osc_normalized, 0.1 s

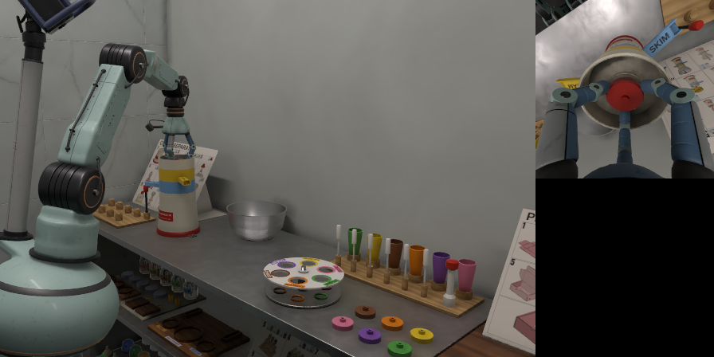R 452 274 260, 0 0 -100, 82 57 0, 51, tips 0 -33 146, 29 16 146, -29 17 147. Base. Camera -550 -1231 567, 68 71 -20, 72 -69 1

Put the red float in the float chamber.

[0.000, 0.000, 0.000, 0.000, 0.000, 0.000, 0.30, 0.000, -0.019, 0.006, 0.026, 0.012, 0.006, -0.025, 0.013, 0.001, 0.000, 0.000, 0.000]
